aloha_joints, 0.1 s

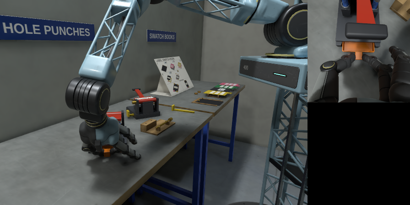R joints 8 69 40 94 -76 74 -111, 707 82 29, -2 -56 -83, -100 -3 5, 15, tips 0 -20 175, 30 95 176, 0 18 177, -30 103 173. Torso joints 615. Base. Camera 589 745 378, -6 -96 -26, -100 7 -1
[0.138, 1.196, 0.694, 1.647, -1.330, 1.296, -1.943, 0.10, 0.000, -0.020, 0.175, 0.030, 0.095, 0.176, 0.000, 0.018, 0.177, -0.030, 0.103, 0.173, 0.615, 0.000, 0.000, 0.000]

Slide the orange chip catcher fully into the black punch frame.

[0.151, 1.194, 0.683, 1.656, -1.339, 1.285, -1.947, 0.00, 0.000, 0.004, 0.164, 0.030, 0.094, 0.176, 0.000, -0.020, 0.157, -0.030, 0.108, 0.171, 0.615, 0.000, 0.000, 0.000]
